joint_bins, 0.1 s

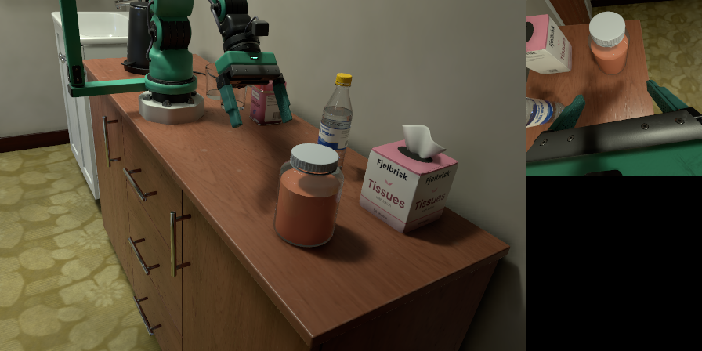R joints 0 5 133 2 171, 451 3 156, 65 0 -76, 13 -99 10, 110. Camera 1080 -408 446, -73 49 -48, 52 85 9

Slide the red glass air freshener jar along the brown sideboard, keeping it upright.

done
